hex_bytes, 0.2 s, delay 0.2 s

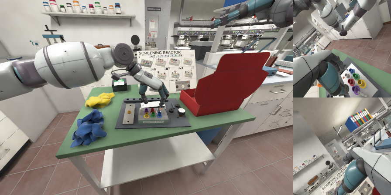R 267 -48 444, -71 26 66, 61 -24 75, 119, tips 21 -14 152, 30 130 154, 6 130 155. L 35 284 412, 12 98 13, -98 9 18, 58, tips 21 -19 153, 33 -96 155, 9 -98 155. Camera 404, 0 54 84, 100 0 0

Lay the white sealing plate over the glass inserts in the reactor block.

80080080080080080000080080080080080080080080080078B80B8077CF7F663B9628007F38008007ED800800811800
